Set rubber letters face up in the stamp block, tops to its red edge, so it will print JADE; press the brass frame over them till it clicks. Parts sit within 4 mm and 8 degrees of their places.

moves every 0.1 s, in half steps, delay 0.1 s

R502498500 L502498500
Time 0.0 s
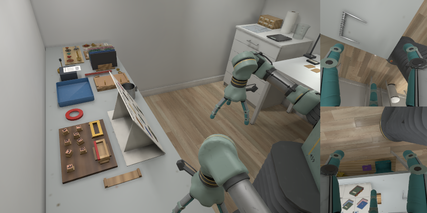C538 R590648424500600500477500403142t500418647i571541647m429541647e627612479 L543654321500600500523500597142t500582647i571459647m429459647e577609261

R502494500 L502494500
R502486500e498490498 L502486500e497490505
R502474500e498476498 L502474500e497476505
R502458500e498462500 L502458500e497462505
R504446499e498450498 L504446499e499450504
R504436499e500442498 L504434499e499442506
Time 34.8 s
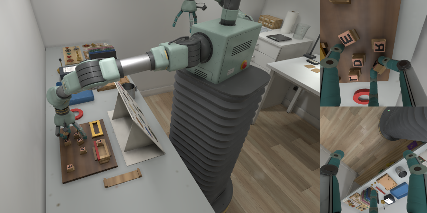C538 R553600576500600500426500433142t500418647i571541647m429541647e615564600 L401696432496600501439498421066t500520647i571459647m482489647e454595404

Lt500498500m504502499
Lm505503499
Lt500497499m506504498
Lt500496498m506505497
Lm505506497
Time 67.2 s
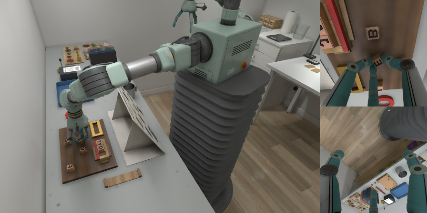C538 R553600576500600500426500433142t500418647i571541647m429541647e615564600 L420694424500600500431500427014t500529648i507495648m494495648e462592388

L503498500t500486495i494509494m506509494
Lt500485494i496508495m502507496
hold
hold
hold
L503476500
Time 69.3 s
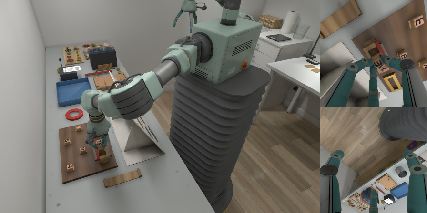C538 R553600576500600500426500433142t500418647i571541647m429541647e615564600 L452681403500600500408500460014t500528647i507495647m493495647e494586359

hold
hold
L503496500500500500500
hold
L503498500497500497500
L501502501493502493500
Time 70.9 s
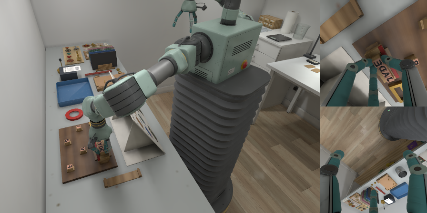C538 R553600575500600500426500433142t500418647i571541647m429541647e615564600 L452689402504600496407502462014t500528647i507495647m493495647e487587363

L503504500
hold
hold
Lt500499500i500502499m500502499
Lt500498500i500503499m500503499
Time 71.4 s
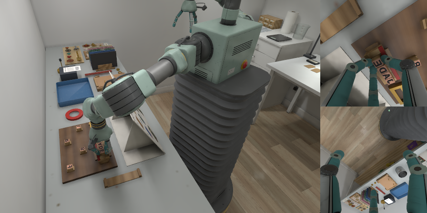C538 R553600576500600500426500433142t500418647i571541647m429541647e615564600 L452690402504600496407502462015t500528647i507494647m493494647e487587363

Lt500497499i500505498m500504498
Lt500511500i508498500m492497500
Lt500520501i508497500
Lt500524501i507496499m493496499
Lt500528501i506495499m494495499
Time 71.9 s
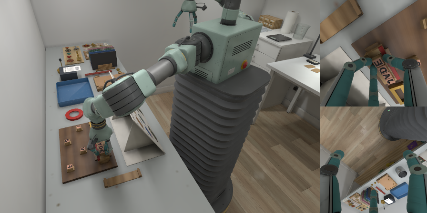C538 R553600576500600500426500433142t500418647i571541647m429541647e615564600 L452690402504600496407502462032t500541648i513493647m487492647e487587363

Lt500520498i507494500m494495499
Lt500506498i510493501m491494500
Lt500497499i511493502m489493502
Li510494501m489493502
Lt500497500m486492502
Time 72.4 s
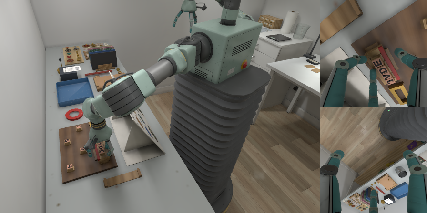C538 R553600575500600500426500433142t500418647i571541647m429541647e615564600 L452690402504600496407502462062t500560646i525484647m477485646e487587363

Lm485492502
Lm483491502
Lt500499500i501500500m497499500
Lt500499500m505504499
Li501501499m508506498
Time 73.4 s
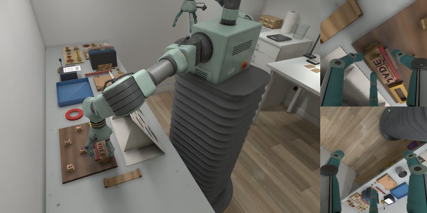C538 R553600575500600500426500433142t500418647i571541647m429541647e615564600 L452686403504600496408502462069t500556646i531482646m469482647e489587361

L469462599
L455480631503500503500
L448492647
L445500652504498504500
L452508643
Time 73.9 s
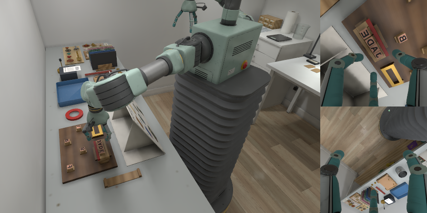C538 R553600576500600500426500433142t500418647i571541647m429541647e615564600 L444682425503600498407501462069t500556646i531482646m469482647e472589375

L460520624504498504500
L471530598
L480534567503500503500
L490528539
L497516517
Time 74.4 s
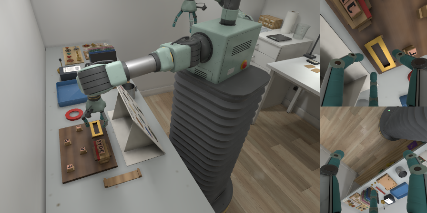C538 R553600576500600500426500433142t500418647i571541647m429541647e615564600 L436687447501600499408500461069t500556646i531482646m469482647e459592392

L500504506501500501500e491496514
hold
hold
hold
hold
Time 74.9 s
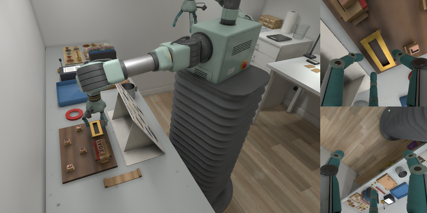C538 R553600575500600500426500433142t500418647i571541647m429541647e615564600 L436689449500600500408500461069t500556646i531482646m469482647e459591394

L500510497
L499522496
L500530494500498500500
L500528497
L501518499
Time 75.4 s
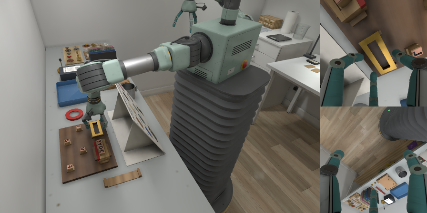C538 R553600576500600500426500433142t500418647i571541647m429541647e615564600 L435694448500600500408500461069t500556646i531482646m469482647e458592395

L503508500
hold
hold
hold
Lt500481500i491505500m509506500
hold
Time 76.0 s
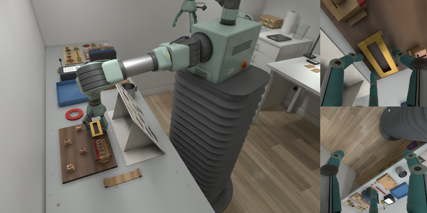C538 R553600575500600500426500433142t500418647i571541647m429541647e615564600 L435695448500600500408500461069t500556646i531482646m469482647e458593396

Li491505500m510506500
Lt500484499i491506500m510506499
Lt500481497i492507499m510507498
Lt500482497i491509499m511509497
L503502497500500500500t500482495i490512496m511512495
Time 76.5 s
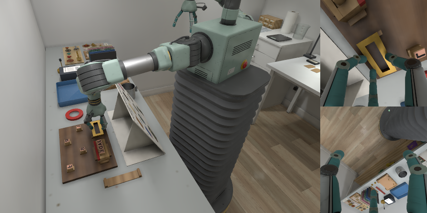C538 R553600576500600500426500433142t500418647i571541647m429541647e615564600 L435694448500600500408500461044t500538647i521485648m479485648e458593396

Li490515494m511516493
L503502497t500482494i492516494m509518493
hold
hold
hold
hold
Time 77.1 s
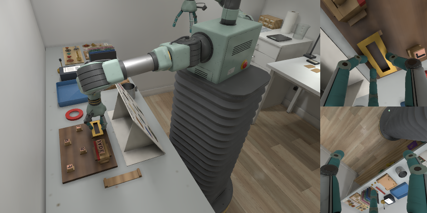C538 R553600576500600500426500433142t500418647i571541647m429541647e615564600 L435694448500600500408500461043t500540647i521487648m480487648e458593396

L503478497
L503454497
L505426493
L511414482
L526430446
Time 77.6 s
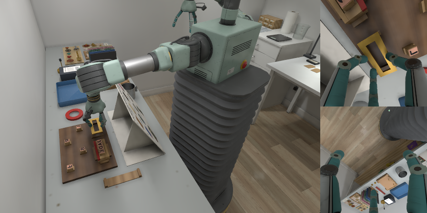C538 R553600576500600500426500433142t500418647i571541647m429541647e615564600 L435685447500600500408500461043t500540647i521487648m480487648e460590391

L542458407
L553484375
L558496362500498500500e596496398
L555502368e597494405
L551506382e588494424
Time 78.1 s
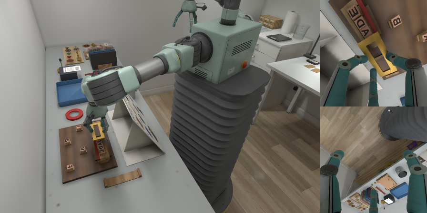C538 R553600575500600500426500433142t500418647i571541647m429541647e615564600 L446681421500600501408500460043t500540647i521487648m480487648e477588370

L542512410e566494447
L529514437e544496468
L517510465
L508504485499498501500
hold
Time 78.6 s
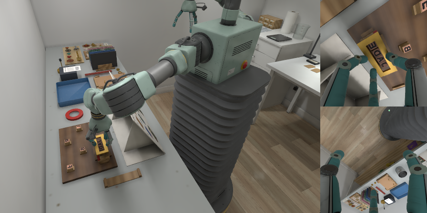C538 R553600576500600500426500433142t500418647i571541647m429541647e615564600 L450683411500600500408500460043t500540647i521487648m480487648e487588363

hold
hold
L503498500
L503502500
L503506500
L501508499
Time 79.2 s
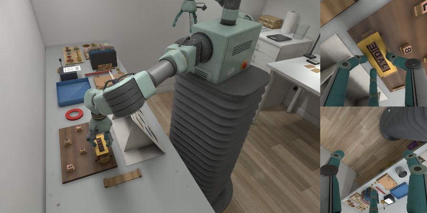C538 R553600575500600500426500433142t500418647i571541647m429541647e615564600 L450684410500600500409500459043t500540647i521487648m480487648e487588363

L500510500
L503510500
L503512500
L503512500
L503510500
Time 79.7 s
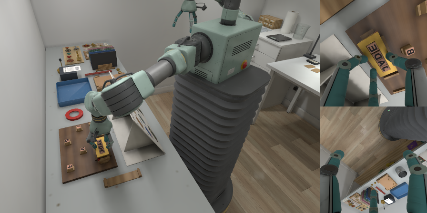C538 R553600575500600500426500433142t500418647i571541647m429541647e615564600 L450688410499600500409499459043t500540647i521487648m480487648e485588364

L503506500
L503502500
hold
hold
hold
L503502500t500495499i498502497m501503498
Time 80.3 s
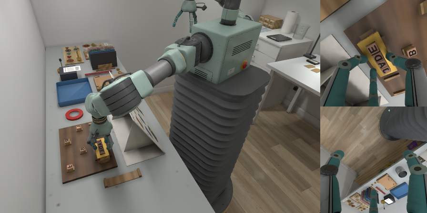C538 R553600576500600500426500433142t500418647i571541647m429541647e615564600 L450689410499600500409499459043t500540647i521487648m480487648e485589364

L503508500t500493498i497503495m502504496
L503514500t500490497i498504495m502505495
L503518500t500488496i496506495m503507495
L504522499t500486497i495508497m504509497
L503526497t500484497i494511498m505511498
L503526497
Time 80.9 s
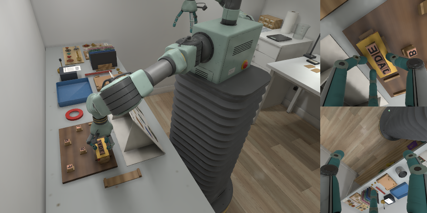C538 R554600576500600500426500433142t500418647i571541647m429541647e615564600 L450690411497600499409497459043t500540646i520486644m480486645e484589365

L503524497502502496500t500496502i500503503m501503503
L503516497t500494502i500505503m500505503
L502510496t500491502i500506503m500507503e488494508
L500504497t500488502i501507503m499508503
L500500497t500485500i501508501m498509501
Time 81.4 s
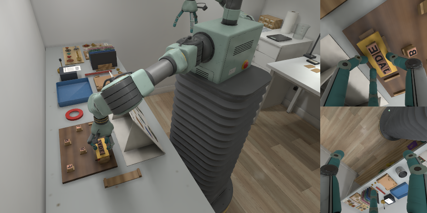C538 R554600576500600500426500433142t500418647i571541647m429541647e615564600 L450690411497600499409497459041t500540648i519488648m481487648e484588365

L500500497t500483496i502509498m498510498
L501500499
L503496497
L504492499
L504488499
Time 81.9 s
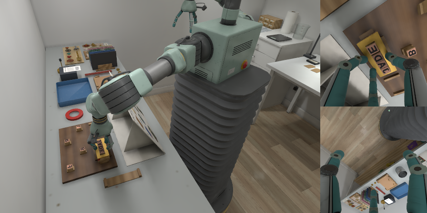C538 R553600576500600500426500433142t500418647i571541647m429541647e615564600 L450689411498600500409499459042t500539649i520487649m480487649e484587365

L503488500
L503488500
hold
hold
hold
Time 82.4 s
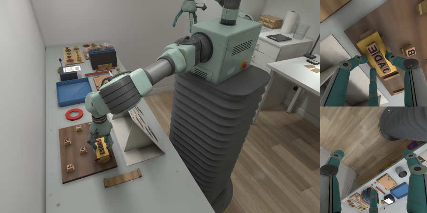C538 R553600575500600500426500433142t500418647i571541647m429541647e615564600 L450688410499600500409499460042t500539649i520487649m480487649e484587365

L503498500
L503502500
L503504500
hold
hold
hold
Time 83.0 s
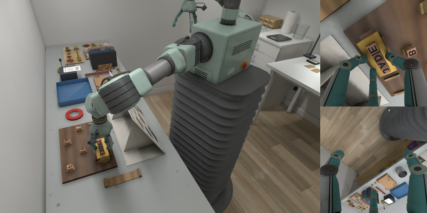C538 R553600576500600500426500433142t500418647i571541647m429541647e615564600 L450689410499600500409499459042t500539649i520487649m480487649e484587365

Lt500525498i513493500m487493500
Lt500535496i515491500m485491500
L501498499t500539495i514490499m486490499
Lt500517496i506496499m494496499
Lt500492500i499501499m501501499
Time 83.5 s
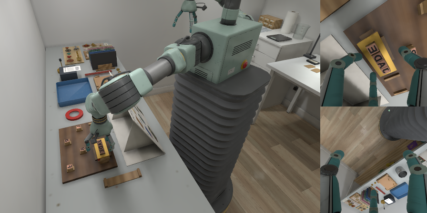C538 R553600575500600500426500433142t500418647i571541647m429541647e615564600 L450689410499600500409499460088t500576644i534478648m466478648e484587365

L503498500t500483502i497503499m503503499
Lt500485502i497503499m503503499
Lt500491501
hold
hold
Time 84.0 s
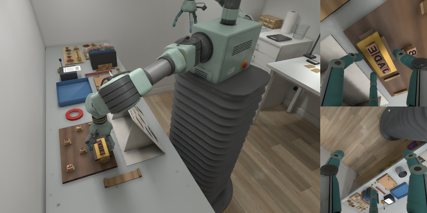C538 R553600576500600500426500433142t500418647i571541647m429541647e615564600 L450689410499600500409499460070t500557647i531482647m469482647e484587365

L503478500t500497500i516491500m484491500
L503456500t500506500i523487500m477487500
L503432500t500511500i524486499m476486499
L503418500
L503406500
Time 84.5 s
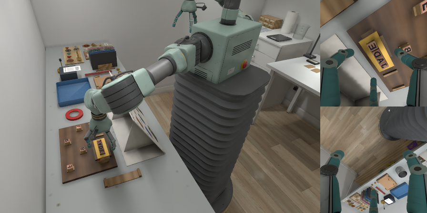C538 R553600575500600500426500433142t500418647i571541647m429541647e615564600 L450681410499600500409499459113t500565647i555468647m445468647e488585362

L503398500i503499500e530486483
L503396500
L503402500500500497500
L503420500
L503440500
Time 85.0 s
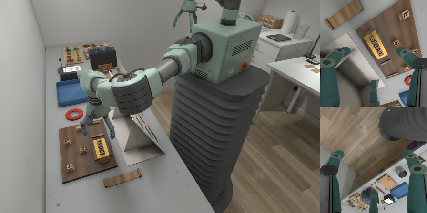C538 R553600575500600500426500433142t500418647i571541647m429541647e615564600 L450661411500600500409500459118t500567647i558467647m442466646e494581359

L503464500500500500500
hold
hold
hold
hold
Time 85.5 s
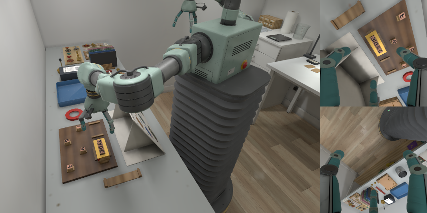C538 R553600575500600500426500433142t500418647i571541647m429541647e615564600 L450657411500600500409500459118t500567647i558467647m442466646e495580358

hold
hold
hold
hold
hold
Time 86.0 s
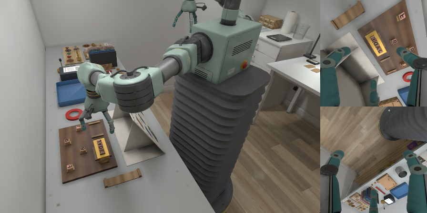C538 R553600575500600500426500433142t500418647i571541647m429541647e615564600 L450657411500600500409500459118t500567647i558467647m442466646e495580358

done
